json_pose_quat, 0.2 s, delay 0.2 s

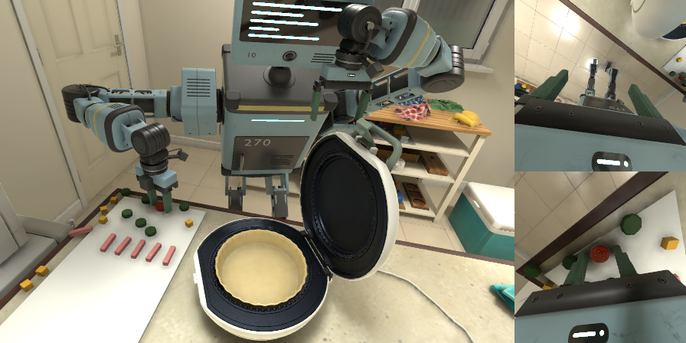R 326 -360 23, 1 1 -100, 65 76 1, 48. L 352 100 311, 0 0 -100, 0 -100 0, 110. Base. Camera 990 -218 571, -82 16 -55, 15 99 7
{"right": {"position": [0.326, -0.360, 0.023], "rotation": [0.004, 0.345, 0.939, 0.005], "gripper": 0.048}, "left": {"position": [0.352, 0.100, 0.311], "rotation": [0.000, 1.000, 0.000, 0.000], "gripper": 0.110}, "base": [0.000, 0.000, 0.000]}

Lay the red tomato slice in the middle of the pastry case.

{"right": {"gripper": 0.046}}
